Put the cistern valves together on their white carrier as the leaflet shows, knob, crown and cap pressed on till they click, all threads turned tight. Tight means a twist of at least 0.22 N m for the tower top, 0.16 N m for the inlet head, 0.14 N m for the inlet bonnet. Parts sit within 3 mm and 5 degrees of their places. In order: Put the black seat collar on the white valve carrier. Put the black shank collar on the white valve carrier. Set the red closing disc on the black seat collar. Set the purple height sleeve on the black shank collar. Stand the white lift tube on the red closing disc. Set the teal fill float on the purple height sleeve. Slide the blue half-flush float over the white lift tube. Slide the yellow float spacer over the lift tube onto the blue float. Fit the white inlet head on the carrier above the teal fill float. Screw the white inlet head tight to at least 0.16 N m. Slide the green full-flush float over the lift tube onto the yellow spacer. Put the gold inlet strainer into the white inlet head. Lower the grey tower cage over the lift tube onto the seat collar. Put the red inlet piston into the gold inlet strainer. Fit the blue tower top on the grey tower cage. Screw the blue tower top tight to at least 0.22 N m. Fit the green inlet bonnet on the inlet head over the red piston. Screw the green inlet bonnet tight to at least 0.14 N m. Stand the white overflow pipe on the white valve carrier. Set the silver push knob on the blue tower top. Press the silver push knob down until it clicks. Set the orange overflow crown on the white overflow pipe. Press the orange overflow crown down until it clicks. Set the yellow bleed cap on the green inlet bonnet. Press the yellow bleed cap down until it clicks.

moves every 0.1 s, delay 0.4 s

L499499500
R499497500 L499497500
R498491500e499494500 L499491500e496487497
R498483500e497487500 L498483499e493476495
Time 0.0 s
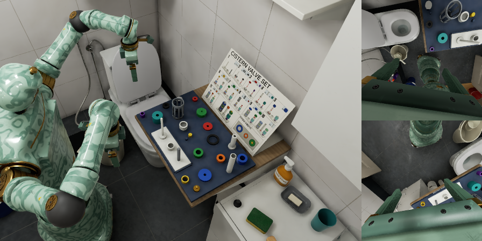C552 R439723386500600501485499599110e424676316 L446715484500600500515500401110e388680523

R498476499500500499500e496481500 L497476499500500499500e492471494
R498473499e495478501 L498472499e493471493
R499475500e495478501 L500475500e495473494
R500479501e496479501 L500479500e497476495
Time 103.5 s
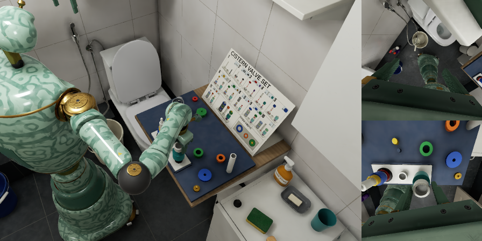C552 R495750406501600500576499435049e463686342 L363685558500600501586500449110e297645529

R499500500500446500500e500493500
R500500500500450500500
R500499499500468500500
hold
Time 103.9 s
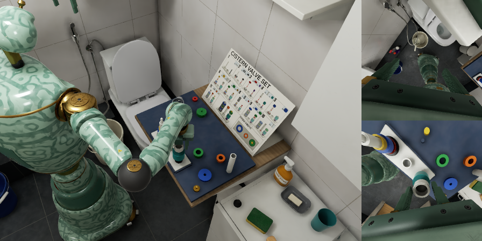C552 R495749406501600500600499506049e464683342 L363685558500600501586500449110e297645529

R500500500500498500500
R500500500500500500486
hold
hold
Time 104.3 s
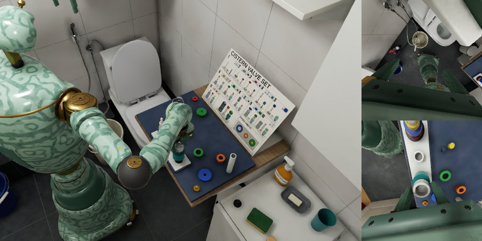C552 R495749406501600500580500560049e464680343 L363685558500600501586500449110e297645529

hold
R499500500500504500494
R499500500500522500500e500505500
R500500500500541501500
R500501500500551501500e500509499
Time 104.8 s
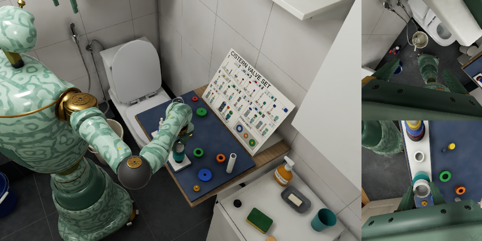C552 R495749406501600500580500560039e464680343 L363685558500600501586500449110e297645529

R499501500500553500500
R499502500500553500500e500510500
R500501500500553500500
R500501500500554500500
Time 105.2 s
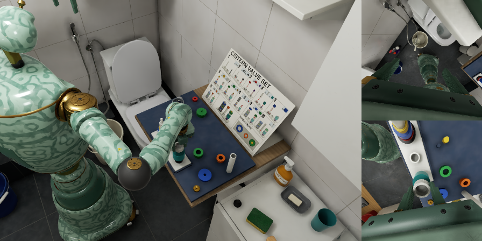C552 R495749406501600500594500534039e464681343 L363685558500600501586500449110e297645529

R500501500500554500500e500510500
R500501500500553500500
R500501500501553500500
R499501500500553500500e499511499
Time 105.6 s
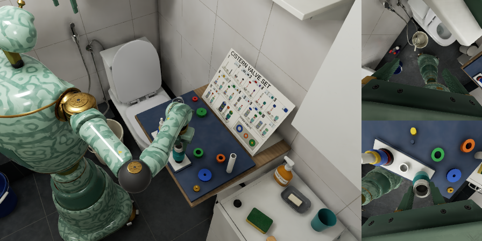C552 R495750406501600500591499459039e464685342 L363685558500600501586500449110e297645529

R500501500500554500500
R500501500501554500500
R500501500500554500500e498511500
R500501500500553500500
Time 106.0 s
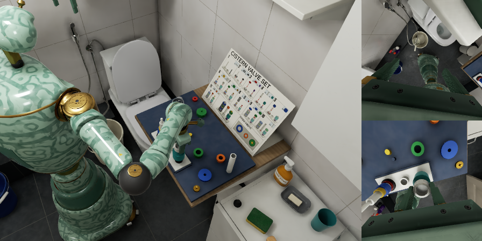C552 R495750406500600499536499407039e463688342 L363685558500600501586500449110e297645529

R500501500500552500500e498514500
R500501500500553499500
R500501500500553499500
R500501500500554500500e498512500
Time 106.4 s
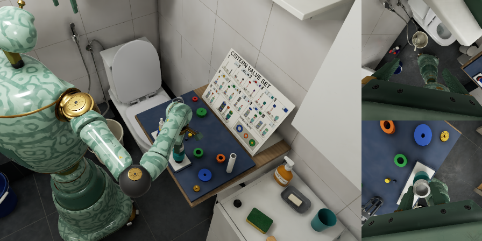C552 R495750406500600499460499408039e463692342 L363685558500600501586500449110e297645529

R500501500500554500500
R500501500500553500500e498516502
R500501500500550499500
R500501500500537499500
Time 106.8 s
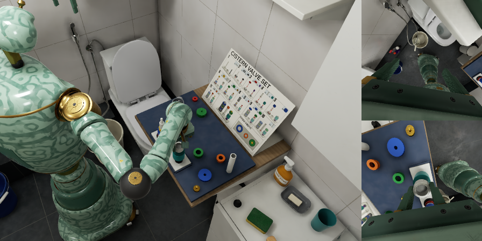C552 R495750406500600499408500461039e463697343 L363685558500600501586500449110e297645529

R500501500501523500500
R499501499500513500500
R499501499500508500500
hold
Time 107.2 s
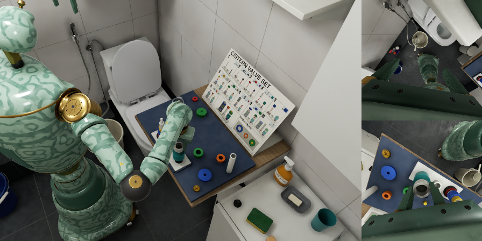C552 R495750406499600499406500535039e462702343 L363685558500600501586500449110e297645529

hold
R499501499500502500511
hold
hold
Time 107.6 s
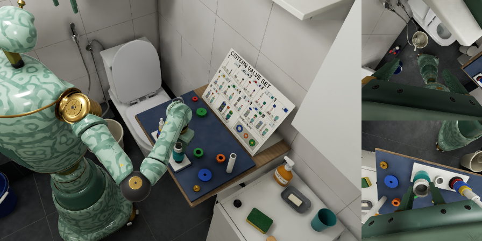C552 R495750406500600499416500555038e462704344 L363685558500600501586500449110e297645529

R500500500500500500500
R500498500
R500491500
R502484500500499500500e503496501
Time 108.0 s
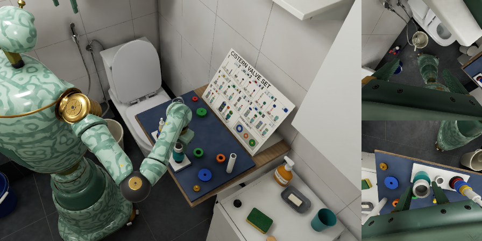C552 R494751406500600499417500556049e462704343 L363685558500600501586500449110e297645529

R509482504500497500500e509494506
R519483508500496500504e515492511
R529492512500494500500
R534504514500493500505
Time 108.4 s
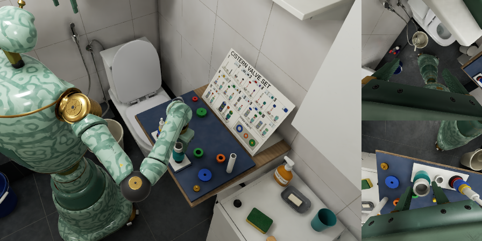C552 R495749406500600499417500556049e462704343 L363685558500600501586500449110e297645529

R534519514500493500500
R530532512500493500500
R522541509500492499500
R514544506501492499500e509493510
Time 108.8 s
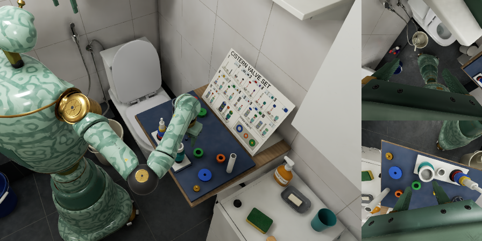C552 R504744410499600499414500550058e468700348 L363685558500600501586500449110e297645529

R507537503501494499500e507493508
R502528501501496500500e506493507
R500519500501497500500e503494503
R499512500
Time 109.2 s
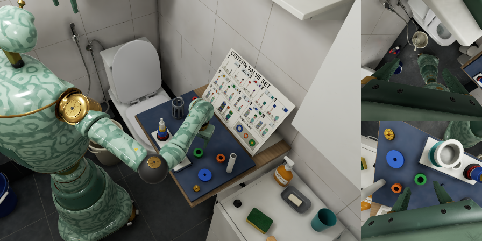C552 R515758414499600499409500541058e475697355 L363685558500600501586500449110e297645529

R499506500500499499500
hold
hold
R500499500
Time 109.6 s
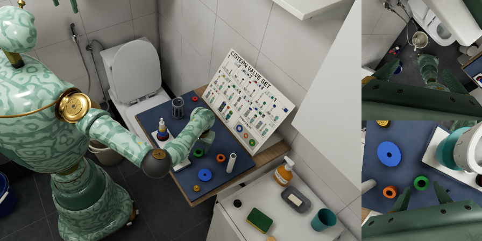C552 R516768414499600499407499536058e477694358 L363685558500600501586500449110e297645529

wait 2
R500508499
R500516499e504495505
R500516499e504494505
R500512500e503496504
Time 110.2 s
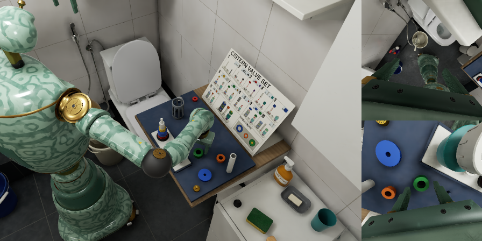C552 R516769415500600499406500535058e478694358 L363685558500600501586500449110e297645529

Re502499503
hold
hold
R500500500501500500481
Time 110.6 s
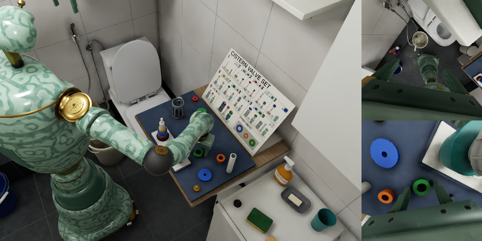C552 R516774414500600499406500535058e479692360 L363685558500600501586500449110e297645529

hold
R500500499500500500500
hold
R499499500
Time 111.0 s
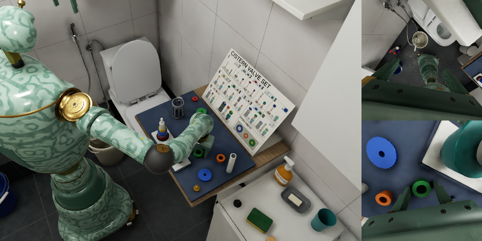C552 R516776414500600499406500535058e479692361 L363685558500600501586500449110e297645529

R499492500500500500495
R498484501500499500500
R493476503500495500500
R486471507500490500500
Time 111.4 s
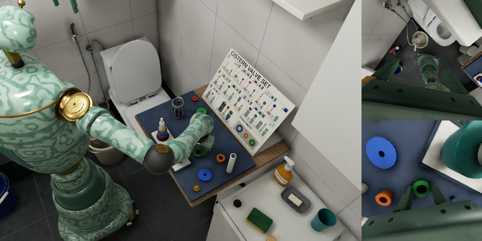C552 R516776414500600500406500535043e479692360 L363685558500600501586500449110e297645529

R478466512500486500500
R471462516500484500500
R467462517500483501500
R465463518499483501500
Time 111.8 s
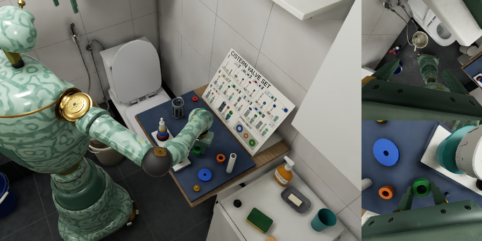C552 R515768415500600500405500530043e478692358 L363685558500600501586500449110e297645529

R464465519499483501500
R463466520500483501500
R462468521500483501500
R461471521500483500500
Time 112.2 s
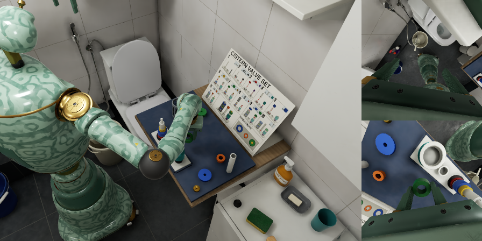C552 R503753422500600500400500508043e476691356 L363685558500600501586500449110e297645529

R463480519500485500500
R468489517500488501500
R480500511500491501500
R490507505500494501500
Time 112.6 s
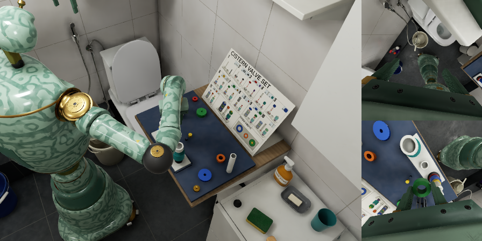C552 R488739431500600500401500483043e479689359 L363685558500600501586500449110e297645529

R495507501
hold
R500500500
hold
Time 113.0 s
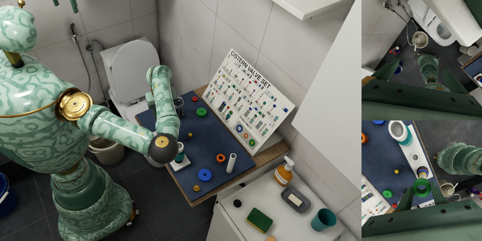C552 R477736437500600500405500468043e483686366 L363685558500600501586500449110e297645529

R500500500
R500503500500500501500
R500508500499500502500
R501513501496500505500
R501516501494500509500
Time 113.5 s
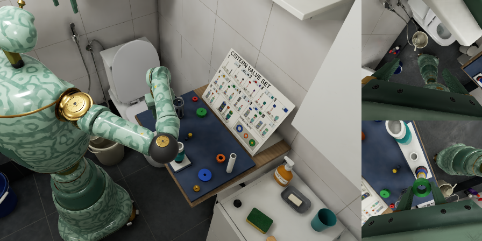C552 R476737438500600500406500467043e483686367 L363685558500600501586500449110e297645529

R502516501494500510500
R502513501495500509500
R500509500
R499505499499500502500
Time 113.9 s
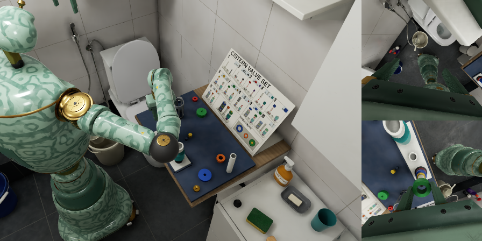C552 R477740438496600497406495467043e484686368 L363685558500600501586500449110e297645529

R498501499
R497500498501500499500
R498500499503500495500
R498501499505500491500
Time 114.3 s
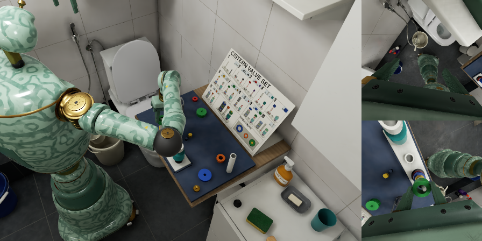C552 R477746438484598490407481467043e486686372 L363685558500600501586500449110e297645529

R499502499506500490500
R500504500506500491500
R500511500504500494500
R500518500502500497500
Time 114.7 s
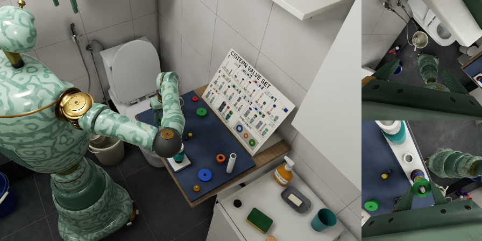C552 R477747438486599492407484467043e485686371 L363685558500600501586500449110e297645529

R500519500
R500515500
R500508499
hold
